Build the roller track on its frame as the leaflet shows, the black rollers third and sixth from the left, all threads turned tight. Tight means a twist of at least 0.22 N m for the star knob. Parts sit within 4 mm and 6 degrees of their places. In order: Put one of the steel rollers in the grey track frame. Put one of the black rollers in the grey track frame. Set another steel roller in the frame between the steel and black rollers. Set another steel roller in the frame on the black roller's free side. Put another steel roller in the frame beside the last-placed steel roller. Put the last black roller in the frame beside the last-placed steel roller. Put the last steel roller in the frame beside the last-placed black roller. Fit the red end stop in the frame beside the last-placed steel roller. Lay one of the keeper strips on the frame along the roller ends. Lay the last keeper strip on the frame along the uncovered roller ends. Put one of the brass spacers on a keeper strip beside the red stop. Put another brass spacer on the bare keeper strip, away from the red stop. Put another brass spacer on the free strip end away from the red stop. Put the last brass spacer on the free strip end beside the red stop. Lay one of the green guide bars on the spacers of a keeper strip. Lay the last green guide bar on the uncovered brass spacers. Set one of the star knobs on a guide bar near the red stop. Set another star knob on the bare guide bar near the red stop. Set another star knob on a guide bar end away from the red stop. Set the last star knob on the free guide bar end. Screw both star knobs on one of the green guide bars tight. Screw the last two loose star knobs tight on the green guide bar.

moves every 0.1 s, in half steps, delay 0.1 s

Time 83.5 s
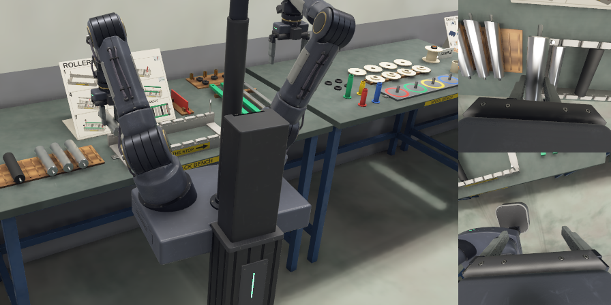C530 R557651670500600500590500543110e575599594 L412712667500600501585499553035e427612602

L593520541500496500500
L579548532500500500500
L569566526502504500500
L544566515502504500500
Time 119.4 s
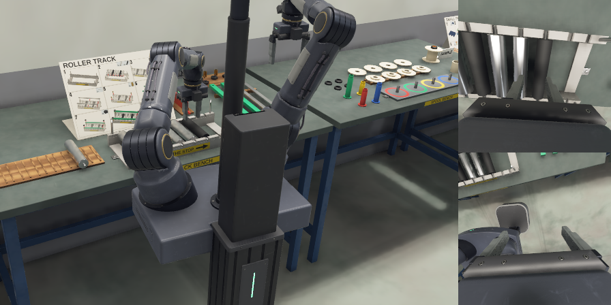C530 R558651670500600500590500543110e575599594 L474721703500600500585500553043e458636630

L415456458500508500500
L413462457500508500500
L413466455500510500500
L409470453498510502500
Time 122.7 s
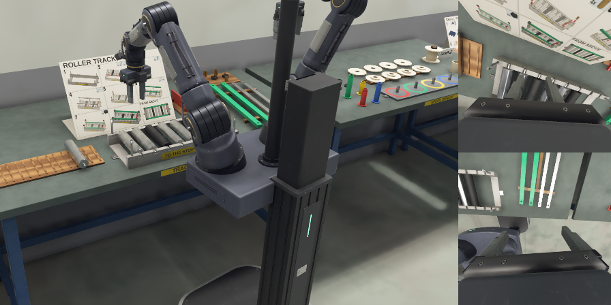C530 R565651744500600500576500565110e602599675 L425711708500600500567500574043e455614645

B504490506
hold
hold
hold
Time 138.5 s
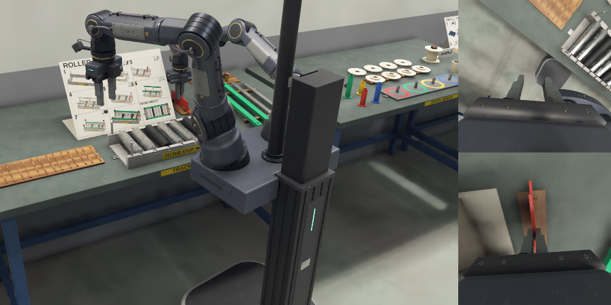C530 R460737777500600500585500553005e522648739 L418668608501600500547500589043e488603573

R526436495500502500500
R544432485500504500500
R553438466500506500500e554424490
R556446442
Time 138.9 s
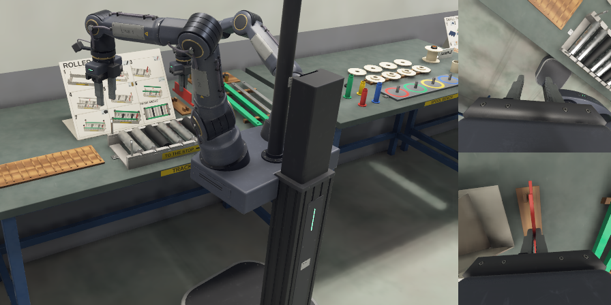C530 R467724775500600501586500551005e531633737 L418668608501600500547500589043e488603573

R550458425498504500500
R544468417498504500500
R543474411500504500500
R543478409
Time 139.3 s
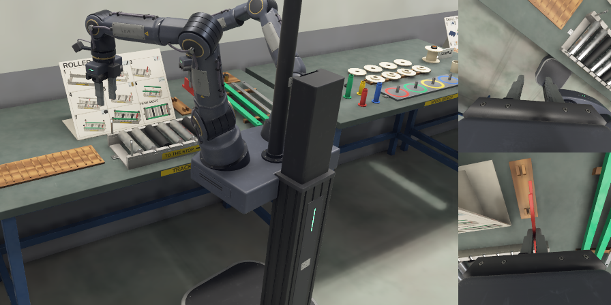C530 R476716761499600500587500549005e539621732 L418668608501600500547500589043e488603573

R545486411498502498500
R547492409
R551502413498498500500
R552510417500496500500
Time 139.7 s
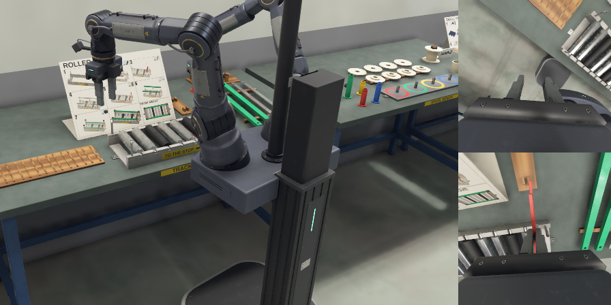C530 R487713739500600500588500548005e550608721 L418668608501600500547500589043e488603573

R556520422500494500500
R556526430500492500500
R546524443498494500500
R533516459498496500500
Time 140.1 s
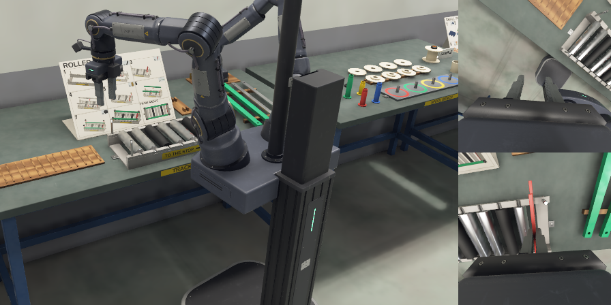C530 R498718723500600501586500552005e554604716 L418668608501600500547500589043e488603573

R519508477
hold
hold
hold
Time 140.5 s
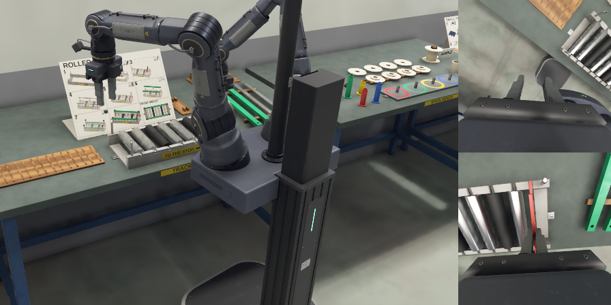C530 R501720719500600500585500553005e555604715 L418668608501600500547500589043e488603573

R502516502
R500532502500498500500
R500532500
R502524500
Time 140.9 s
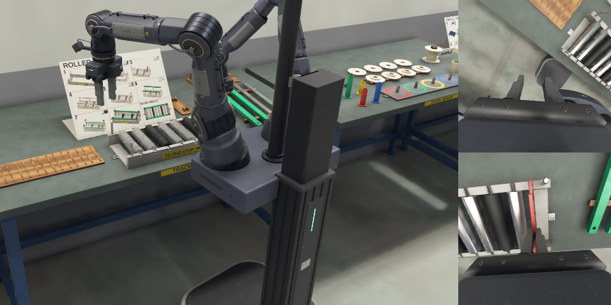C530 R501724719500600500585500553005e552605717 L418668608500600500547500589043e488603573

R504522500
R502520500
R502512498
R502502500
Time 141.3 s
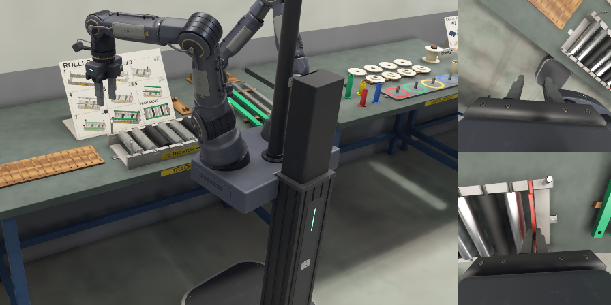C530 R501729719500600500585500553005e548607718 L418668608500600500547500589043e488603573

R504500500
hold
R504500500500500500515
hold
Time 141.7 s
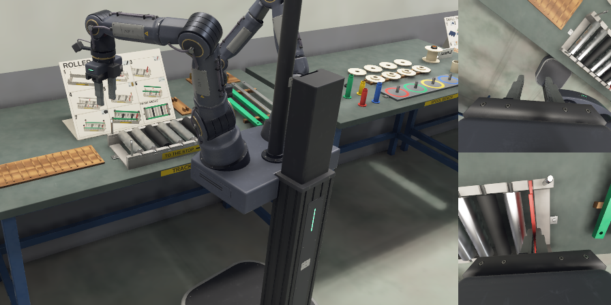C530 R501729719500600500584500554005e547607718 L418668608501600500547500589043e488603573

hold
R502500498
R502494498
R502472500
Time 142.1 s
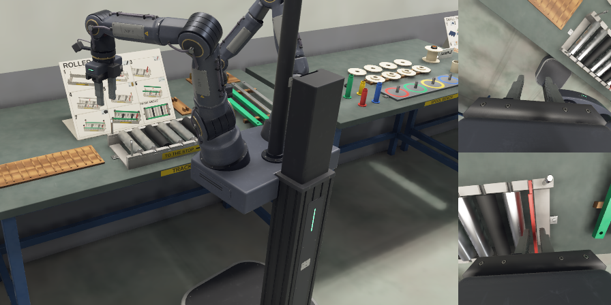C530 R501729719500600500585500553020e547607718 L418668608501600500547500589043e488603573

R504446504500500500514
R519432521
R535430541
R552448562
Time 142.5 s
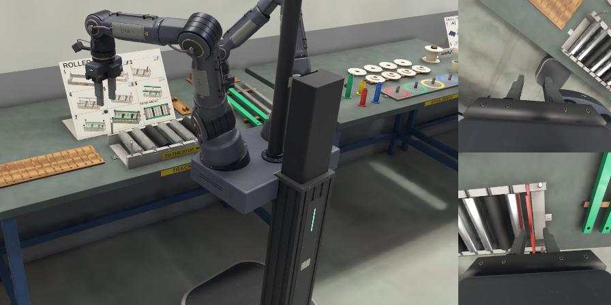C530 R505716724500600500585500553034e560603715 L418668608501600500547499589043e488603573

R564476572500502500500
R568494580500508500500
R568504582502514500500
R566510580502518500500
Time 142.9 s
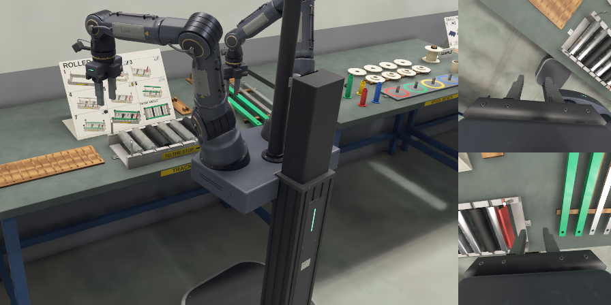C530 R518713741499600500587501549034e571602716 L418668608501600500547500589043e488603573

R566514582500520498500
R564518580500518498500
R562522580500516500500
R560524580502512500500
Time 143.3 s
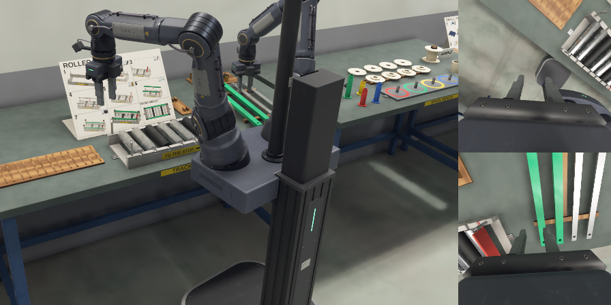C530 R532717759500600499593500536034e574605721 L418668608500600500547500589043e488603573

R558528580502508500500e509524538
R556532582502502500500
R554536582500496500500
R552538582500492500500
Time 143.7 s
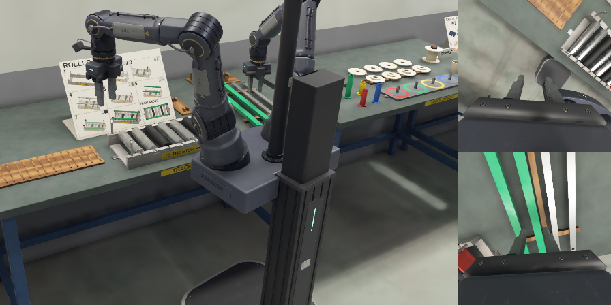C530 R544725777500600499594500534034e575611731 L418668608500600500547500589043e488603573

R550540579502490500500
R548542579502488500500
R546540577502486500500
R538532561502488500500
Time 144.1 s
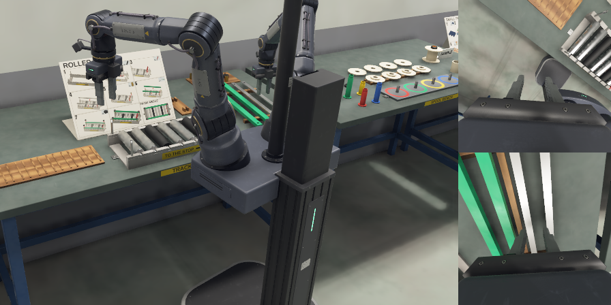C530 R555734795500600500590500543034e577622742 L418668609500600500547500589043e488603573

R529522543502492500500
R513510522
hold
hold
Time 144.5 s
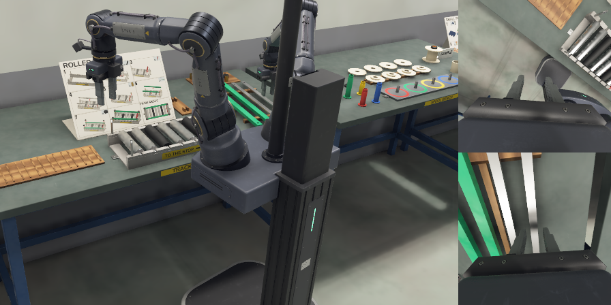C530 R558737801500600500589500546034e578626746 L419668609500600500547500589043e488603573

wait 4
R500498498
hold
hold
R502508494
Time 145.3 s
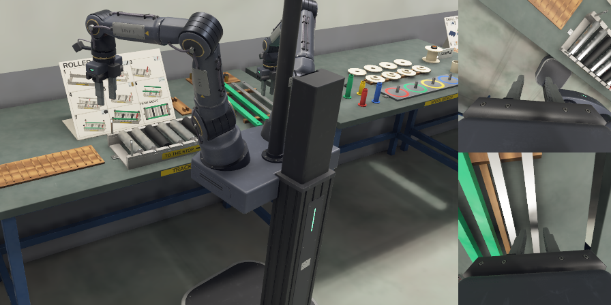C530 R558737801500600500589500546034e578626746 L418668609500600500547500589043e488603573

R504516488
R506518488
R506518488
R504520492
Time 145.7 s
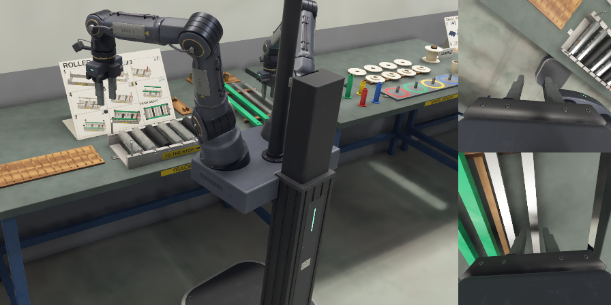C530 R559741799500600500589500546034e578627746 L419668609500600500547500589043e488603573

R502520496
R500512496
R500502498
hold
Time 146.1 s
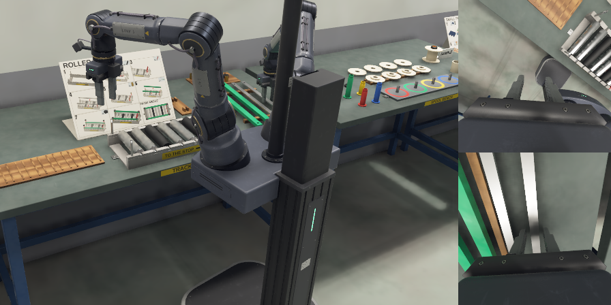C530 R559744798500600500589500546034e578629747 L418668609500600500547500589043e488603573

R502498498500500500475
hold
hold
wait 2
R500498500
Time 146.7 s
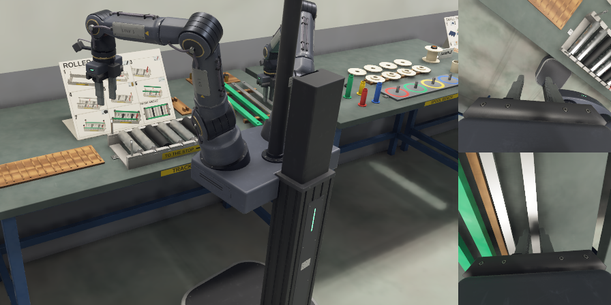C530 R559744798500600500589500546017e578629747 L419668609500600500547500589043e488603573

hold
hold
hold
R496470494500498500500
R490442486500494500500
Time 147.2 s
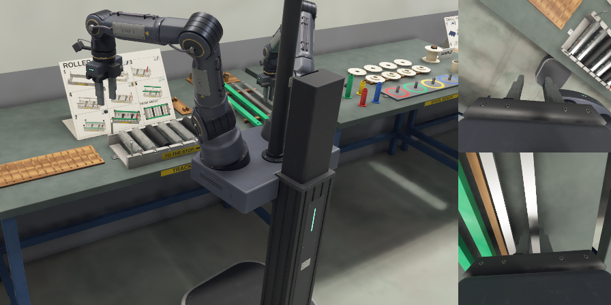C530 R559744798500600500589500546017e578629747 L419668609500600500547500589043e488603573

R473430465500484500500
R458432445500476500500
R446440430500470500500
R440452424500466500500
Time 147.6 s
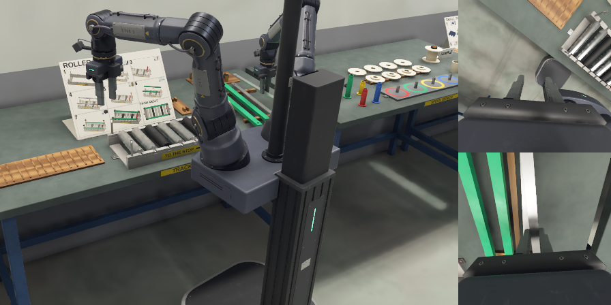C530 R552729790500600501582500558017e578619739 L419668609500600500547500589043e488603573

R436460420500464500500
R436464420498464500500
R438464420498464500500
R436464420500464500500
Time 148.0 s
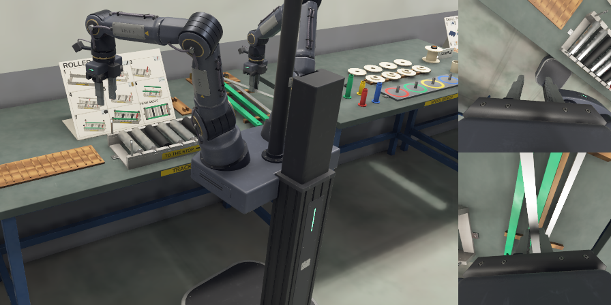C530 R536720770500600500560500580017e577609728 L418668609500600500547500589043e488603573

R438464422500466500500
R438464422498468502500
R436462422498468502500
R436462422500468500500
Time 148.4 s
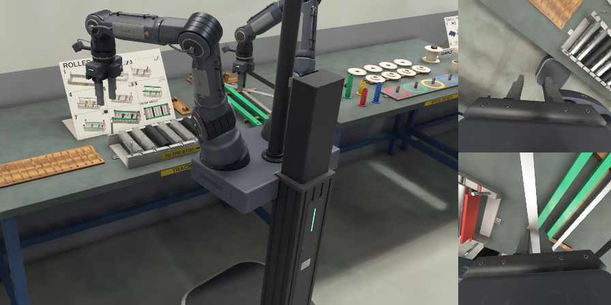C530 R522712753500600500538500592017e575605722 L418668609500600500547500589043e488603573

R432466426500468500500
R428474428500466500500e476502501
R420482434500466500500
R418492442498466502500
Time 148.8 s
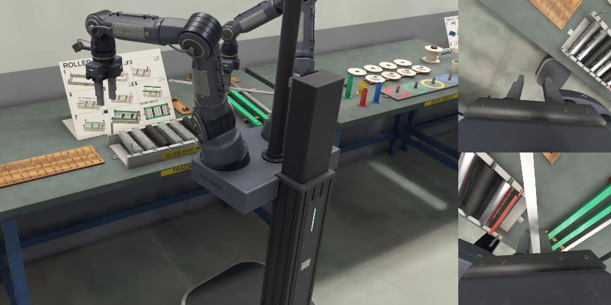C530 R506707738501600501513499599017e569605721 L418668608500600500547500589043e488603573

R412500445498464502500
R409506449500464502500
R407512455500466502500
R405518457500464502500
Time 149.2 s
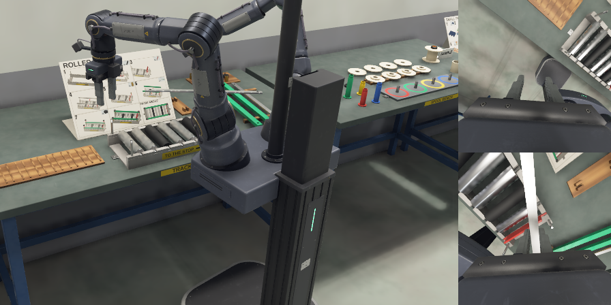C530 R486708727500600500486500599017e553610725 L418668608500600500547500589043e488603573

R405524461500464500500
R405524465500466502500
R405524465500466502500
R409524467500468502500
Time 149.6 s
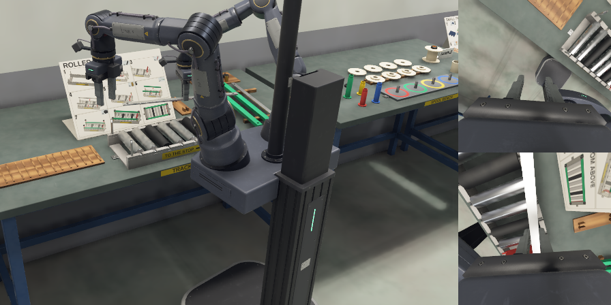C530 R464714719501600500460501592017e534619725 L418668608500600500547500589043e488603573

R427520472500474502500
R450512483502480502500
R474504491
R494500496500498502500
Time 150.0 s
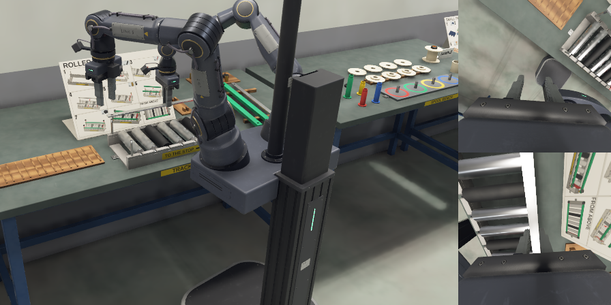C530 R452717714500600500447500585017e523627723 L418668608500600500547500589043e488603573

hold
hold
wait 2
R504498502
hold
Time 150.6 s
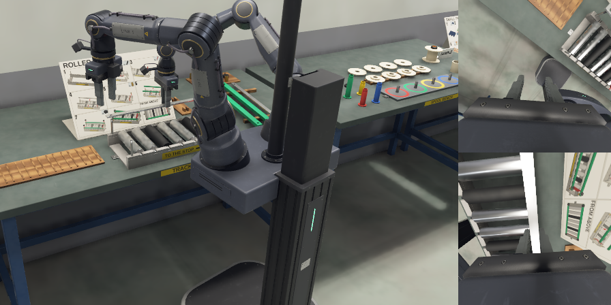C530 R452717714500600500447500585017e523626723 L418668608501600500547500589043e488603573

hold
hold
R504506502
R504514502
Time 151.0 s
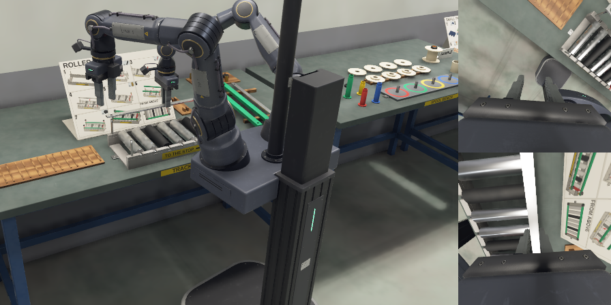C530 R452717715500600500447500585017e523626723 L418668608501600500547500589043e488603573

R504518502
R502516500
hold
hold
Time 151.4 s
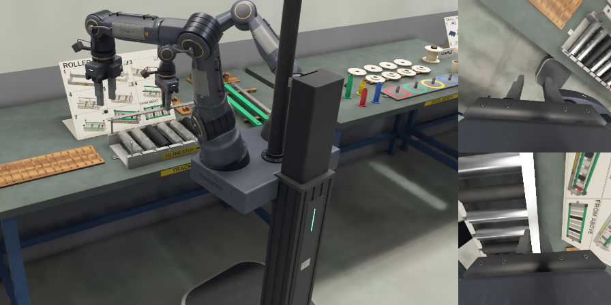C530 R452722715500600500447500585017e522628724 L418668608501600500547500589043e488603573

hold
R504498498
R502504498
R502526498
R502550500
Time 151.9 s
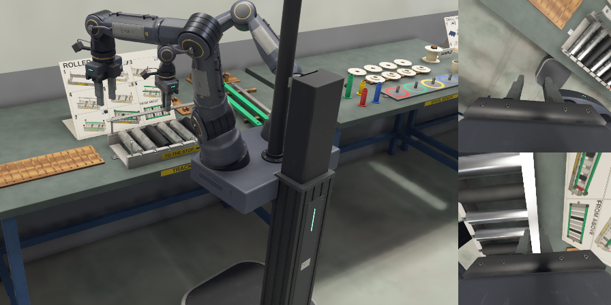C530 R452723715500600500447500585017e522628724 L418668608500600500547500589043e488603573

R504550502
R502536502
R502522500
R502518500
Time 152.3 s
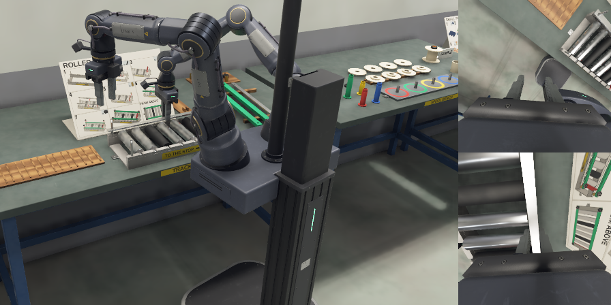C530 R452733715500600500447500585017e518633725 L418668608500600500547500589043e488603573

R502514500
R502508500
R504502500
hold
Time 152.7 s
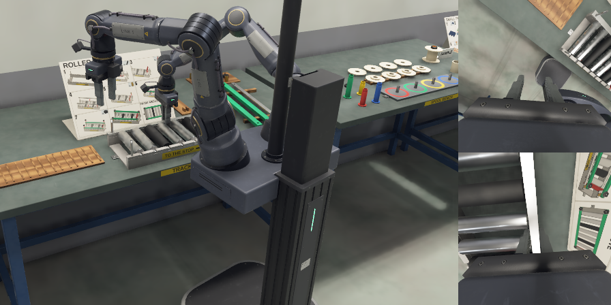C530 R452736715500600500447500585017e517634725 L418668608501600500547500589043e488603573

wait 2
R502498500500498500510
R502498500500498500509
R502498500500500500500
hold
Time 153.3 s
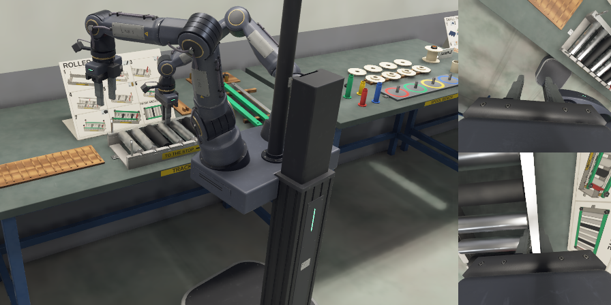C530 R452735715500600500447500584026e518634725 L418668608501600500547500589043e488603573

R504500500
hold
R504484500500500500508
R504458502
R516436512500508500500
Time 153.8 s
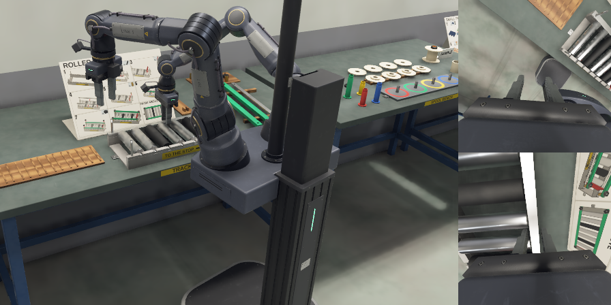C530 R452733715500600500447500585026e519632725 L418668608501600500547500589043e488603573

R535424529500518500500e550458511
R551430543500526500500
R560444554500534500500
R564458556500536500500
